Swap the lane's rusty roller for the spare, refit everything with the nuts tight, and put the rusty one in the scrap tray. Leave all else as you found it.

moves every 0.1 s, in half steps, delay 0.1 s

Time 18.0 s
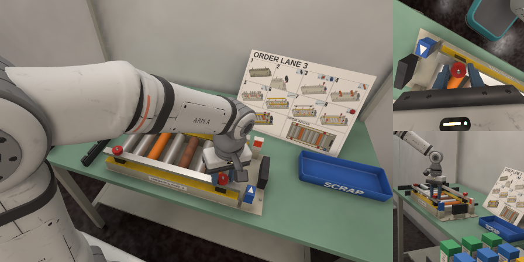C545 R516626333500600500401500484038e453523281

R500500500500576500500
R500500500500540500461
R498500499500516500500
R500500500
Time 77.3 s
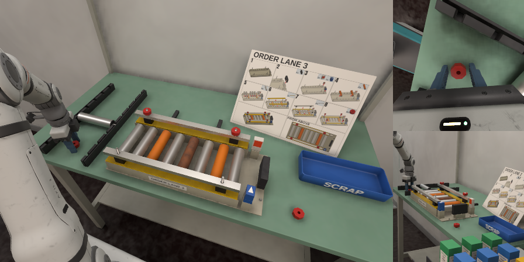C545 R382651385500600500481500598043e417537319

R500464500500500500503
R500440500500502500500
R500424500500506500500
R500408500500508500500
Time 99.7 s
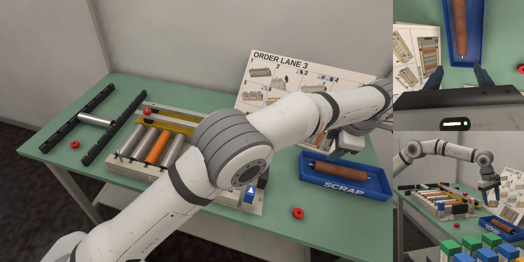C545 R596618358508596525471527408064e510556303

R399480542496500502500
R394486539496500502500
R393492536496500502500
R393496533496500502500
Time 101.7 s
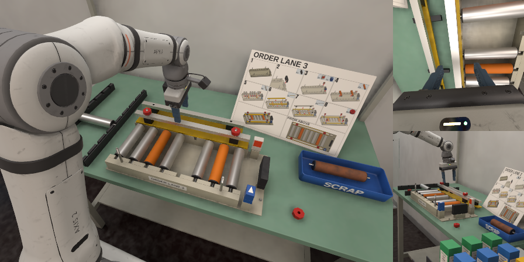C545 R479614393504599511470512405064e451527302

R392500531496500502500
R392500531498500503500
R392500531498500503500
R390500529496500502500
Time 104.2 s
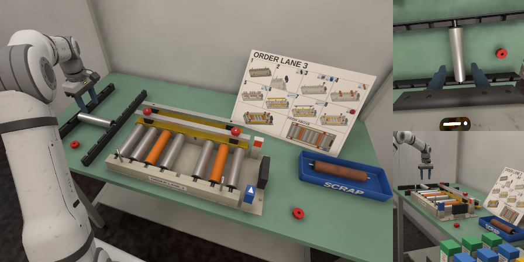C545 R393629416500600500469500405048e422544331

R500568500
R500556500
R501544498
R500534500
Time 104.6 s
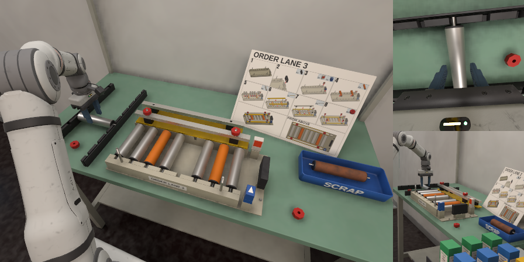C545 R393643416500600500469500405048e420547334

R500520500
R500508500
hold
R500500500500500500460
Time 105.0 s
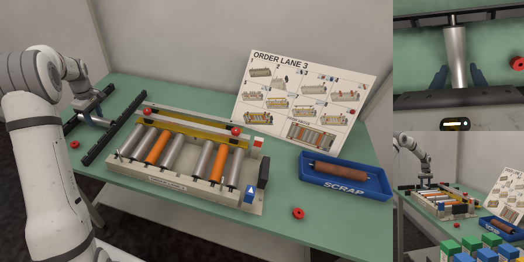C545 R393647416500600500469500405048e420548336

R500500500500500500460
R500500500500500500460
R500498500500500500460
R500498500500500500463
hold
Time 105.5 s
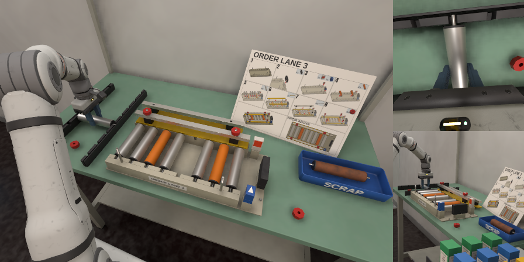C545 R393647416500600500469500405035e420549336

hold
hold
R499482497
R499464497
R499446497500496500500
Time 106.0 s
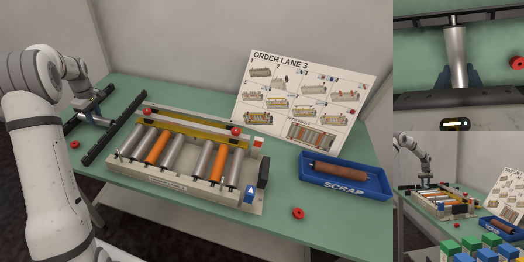C545 R393645416500600500469500405035e420548335

R500436500500490500500
R499416502497480501500
R501400498497472501500
R504394498497468501500
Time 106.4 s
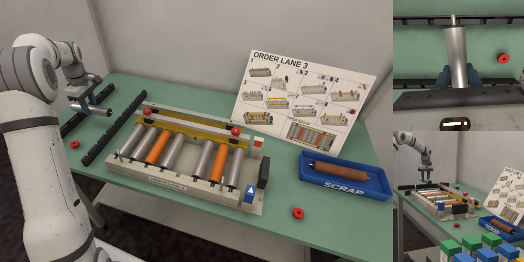C545 R393627416500600499483499402035e422544331

R509400494497466501500
R530424481496466502500
R555448469496466502500
R578472456496466502500
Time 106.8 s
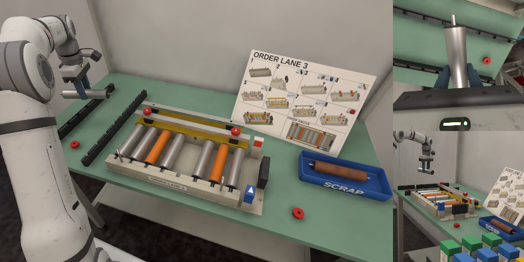C545 R399610412499600497508497400035e426539325

R588490449496466502500
R593498445498468503500
R595498446499468502500
R594498448497468501500
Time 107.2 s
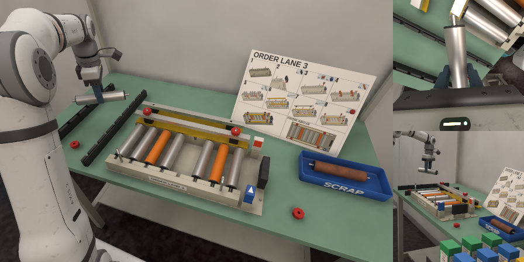C545 R416609402498600495529496404035e432533317

R592498447496468502500
R593498445496468502500
R595498446498466503500
R594498448498466503500
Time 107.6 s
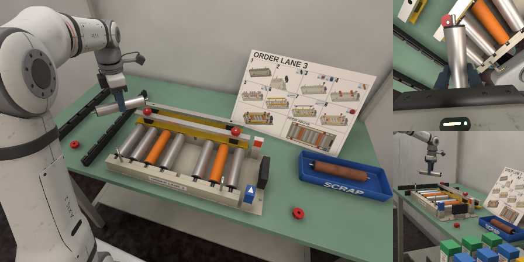C545 R436609391497600493551495414035e440528306

R594498448496468502500
R593498445497468501500
R595498446498468503500
R595498446498466503500
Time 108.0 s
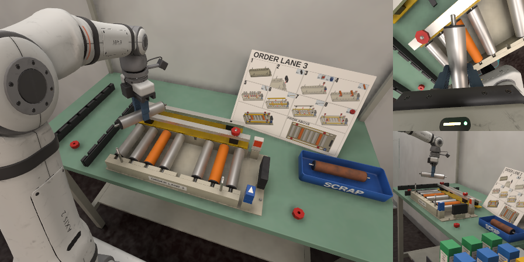C545 R458609378496600491573496431035e445525296

R594498448498466503500
R594498448498468503500
R594500448498468503500
R586514452498466503500
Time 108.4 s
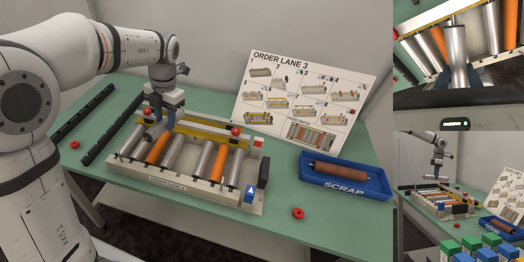C545 R476609369495599489586498448035e448524292

R570530461498468503500
R543556476496474502500
R518578491497484501500
R503586499497492501500
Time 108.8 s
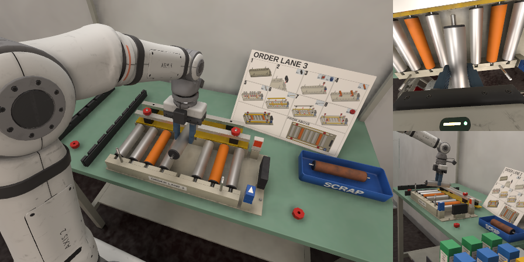C545 R488618362495599486595500468035e452525292

R500582500
R500564500
R500542500500500500500
R500520500
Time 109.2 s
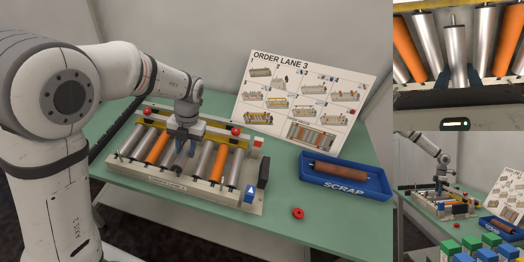C545 R488634362495599485595500470035e455527299

R500508500
hold
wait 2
R499500502
R499502502
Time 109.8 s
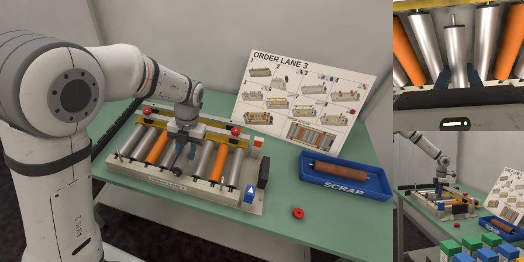C545 R488636362495599485595500470035e456527301

R501506503
R501508503
R502508504
R501504506
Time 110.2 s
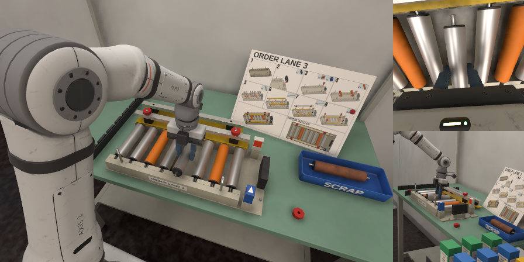C545 R488637362495599485595500470035e457528302

R503502507
R502500508
R503500509
R503500509
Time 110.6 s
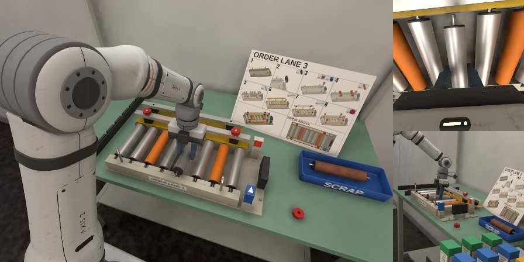C545 R489638364495599485595500470035e457528303

hold
hold
hold
R502498504
R502500508
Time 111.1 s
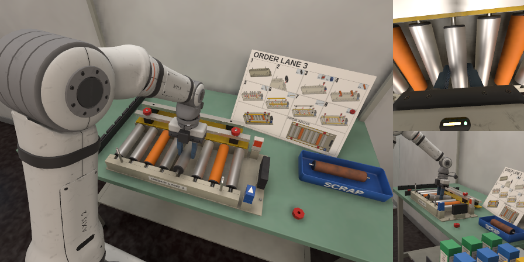C545 R489638365495599485595500470035e458529304

R503500509
R503502507503500499500
R502506504508500498500
R500510500512500496500
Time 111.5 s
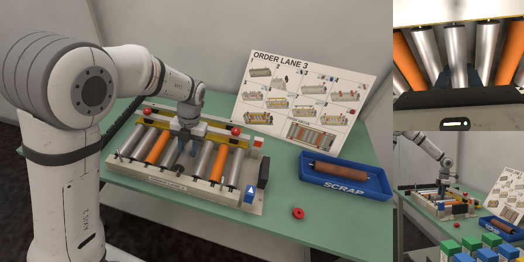C545 R490639367495599486595500470035e458529305

R500512500516500494500
R500512500516500494500
R500510500512500496500
R500508500509500497500
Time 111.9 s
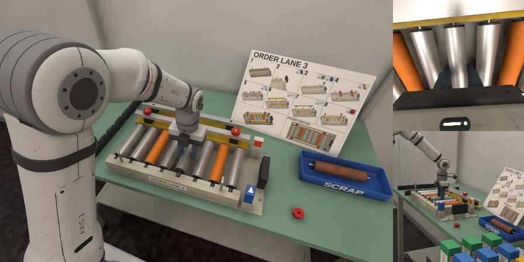C545 R490642367499600496595500469035e457528302

R500506500
R500502500503500499510
hold
R500500500
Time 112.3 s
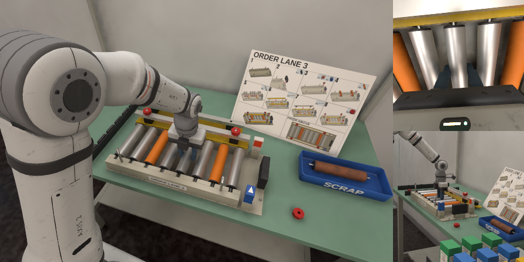C545 R490643367500600501595500470035e457528301

hold
hold
hold
R500482500
R500462500500498500500
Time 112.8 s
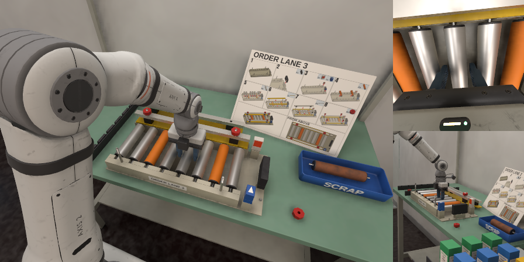C545 R490643367500600501595500470045e456527300

R498444499500490500500
R500438500500480500500
R500436500498472499500
R500438500498466499500
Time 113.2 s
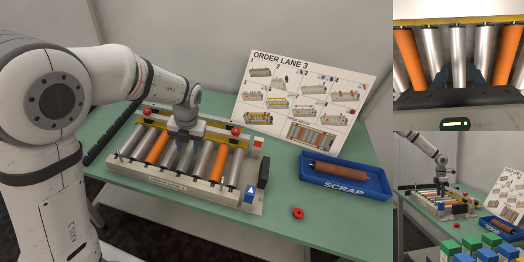C545 R490631367500600501598500479045e453525294

R499440504500462500500
R502444511500462500500
R501454520500462500500
R500460529500462500500
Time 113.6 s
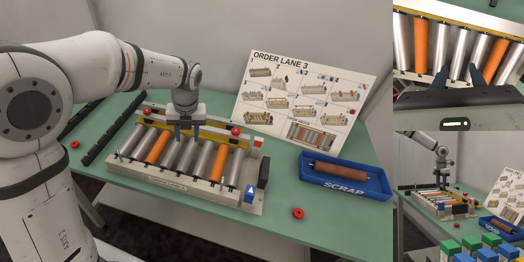C545 R490620368500600501600500503045e451524291

R501468537498464499500
R501474544498464499500
R503480553499462502500
R502482557499462502500
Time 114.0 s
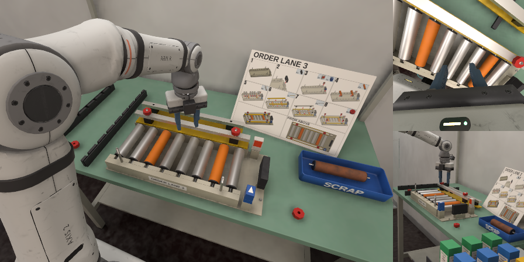C545 R490612377501600500594499533045e453526297

R503484560500464500500
R503484560500464500500
R503484560500462500500
R502484562500462500500
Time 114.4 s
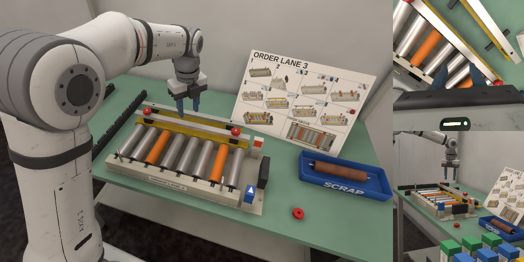C545 R491609390500600500581500558045e456530307

R502484562500462500500
R503484560502462501500
R503484560503462499500
R501484559501464498500
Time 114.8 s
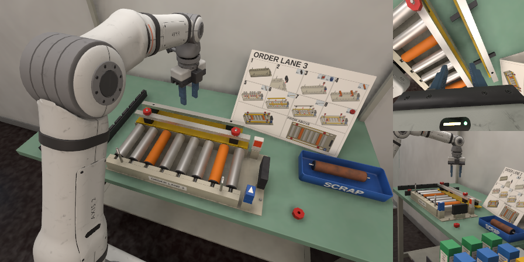C545 R491606401500600500565500576045e458534315

R501484559500464500500
R503486560500464500500
R503488553500468500500
R500490539500474500500
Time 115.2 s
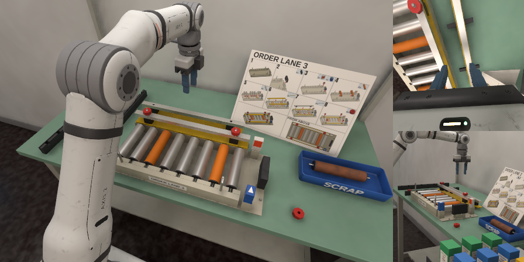C545 R491602415500600500539500592045e461542329

R501494523
R500496510
hold
hold
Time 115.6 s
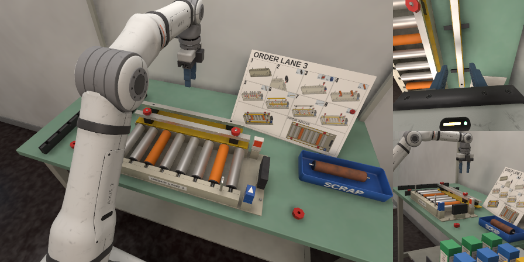C545 R491601420500600500531500595045e462545332

hold
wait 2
R501516498500498500500
R500536500
R500564500
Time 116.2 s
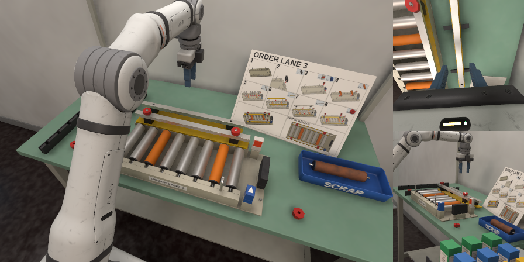C545 R491602419500600500531500595045e462545332

R500586500
R500600500
R500604500
R500606500
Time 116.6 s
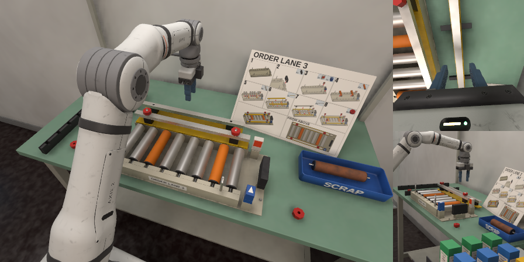C545 R491622420500600500530500595045e463547334

R500600500
R501582498
R500564500
R500546500
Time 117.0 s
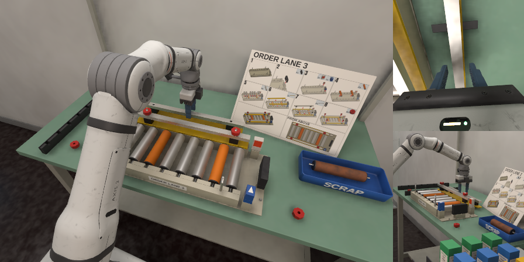C545 R491640420500600499530501595045e464550337

R500534500
R500518500
hold
R498502499
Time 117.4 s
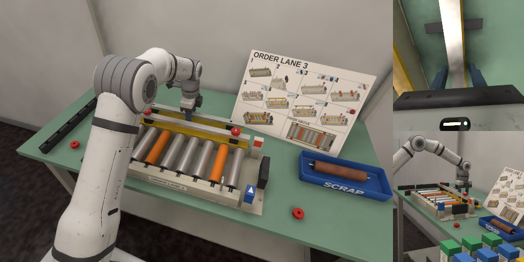C545 R492647420500600500530500595045e464552339

R498500499500500500460
R500498500500500500460
R501498498500500500460
R501500498500500500461
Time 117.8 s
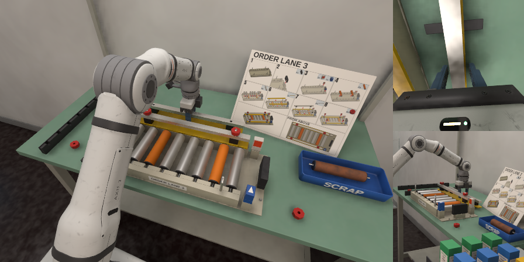C545 R491647420500600500530500595039e464552339

hold
R500500500
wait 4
R500502500
hold
hold
R500490500
R500476500
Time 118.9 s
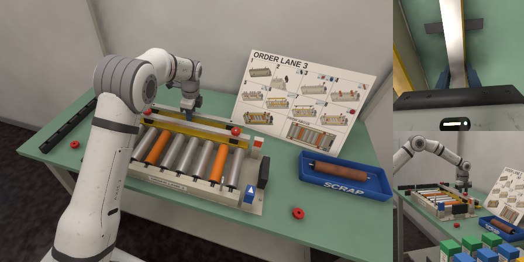C545 R491647420500600500530500595031e464552339

R500452500
R500434500
R500412500
R499396497
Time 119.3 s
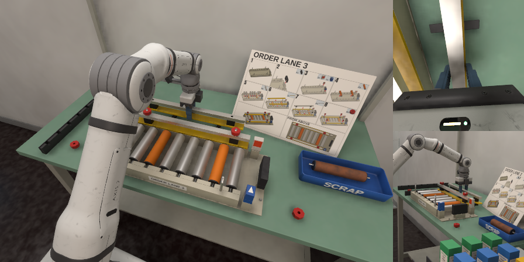C545 R491639420500600500530500595031e464550337

R496390485
R494400467
R488432436
R480464409
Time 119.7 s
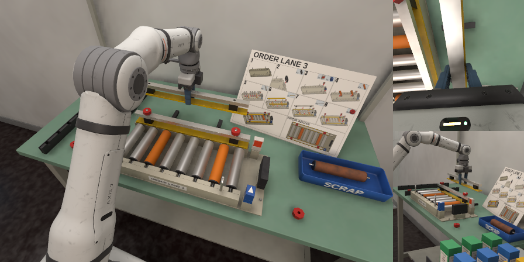C545 R491616415500600500530500595031e460540326

R476484394
R475492391
R475498391
R475498391
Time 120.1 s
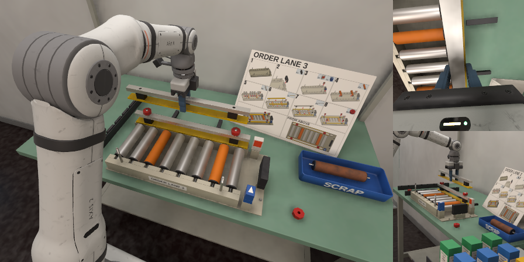C545 R486613393500600500530500595031e454529306

R478498391
R478496391
R477496392
R476498394
